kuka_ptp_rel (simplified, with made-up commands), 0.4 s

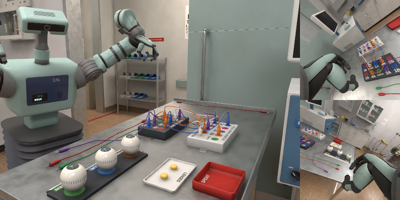R joints 110 104 -47 129 -98 95 -141, 397 -219 1149, 0 33 -95, 100 0 0, 10, tips 14 23 90, 15 56 91, 5 36 63. L joints 143 87 -94 113 136 -129 134, 482 298 1141, 0 0 -100, -76 -65 0, 10, tips 14 -23 91, 15 -56 91, 6 -36 62. Torso joints 155. Base. Camera 1227 -387 1194, -71 67 -21, 68 73 0

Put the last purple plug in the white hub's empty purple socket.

R: PTP_REL {A1 2.23, A2 -16.48, A3 -9.47, A4 4.61, A5 -23.07, A6 12.47, A7 1.93}
R: GRIP(10.1)
L: PTP_REL {A1 0.12, A2 0.05, A3 -0.02, A4 0.11, A5 0.11, A6 -0.09, A7 0.12}
